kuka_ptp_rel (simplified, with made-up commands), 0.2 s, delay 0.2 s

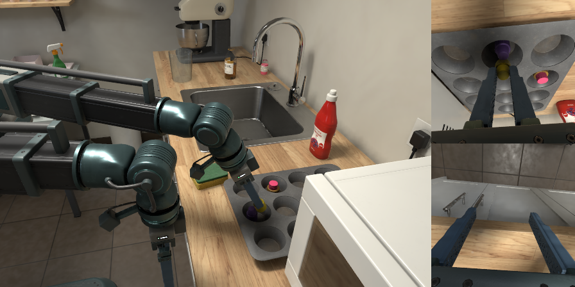R joints 16 46 46 0 -90 -16, 525 -303 49, 0 0 -100, 0 100 0, 80. L joints -32 142 153 -14 -69 35, 745 -195 73, 43 1 -90, 0 100 0, 18. Torso joints 709. Camera 537 -662 559, 19 81 -55, 97 -23 0

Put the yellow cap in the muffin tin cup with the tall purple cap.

L: PTP_REL {A1 0.45, A2 4.4, A3 4.2, A4 1.35, A5 -1.63, A6 -0.91}
L: GRIP(12.5)
